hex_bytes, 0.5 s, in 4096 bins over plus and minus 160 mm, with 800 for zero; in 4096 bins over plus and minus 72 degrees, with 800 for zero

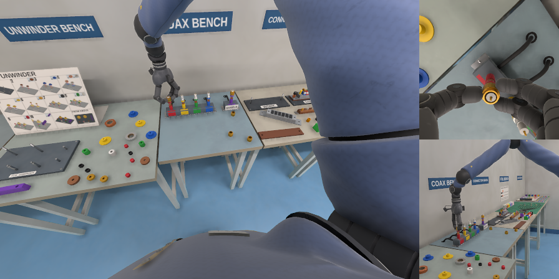R -229 460 672, 0 100 -1, 57 1 82, 15, tips 0 -19 157, 15 18 160, -15 18 160. Base. Camera 563, 0 77 64, 100 0 0

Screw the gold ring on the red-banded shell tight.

8128087FA7FD804DD6FFF8008257E98007C17DF8007C07DE800800800
